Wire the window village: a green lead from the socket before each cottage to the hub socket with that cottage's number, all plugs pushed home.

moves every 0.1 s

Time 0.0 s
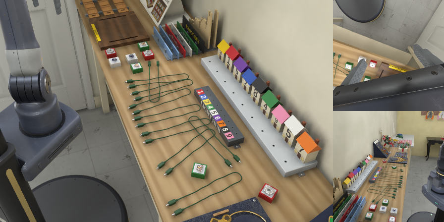C545 R381688580500600500413500549110e387609498

R501499499
B500499497
B500497488
B501495475
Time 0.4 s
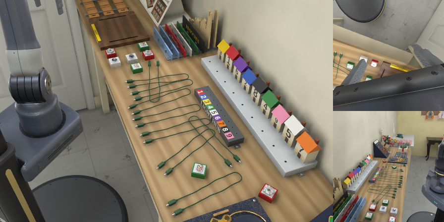C545 R384688580500600499414500552110e388609498

R501500499 B501492463
B502490453
B502487444
B502486435
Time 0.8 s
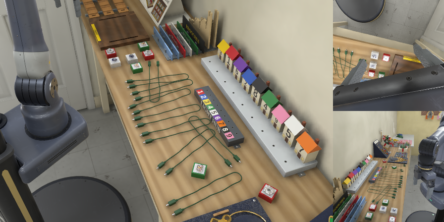C545 R406688576500600499423500564110e396609495

B501484428
B501484425
B502483423
B502484425
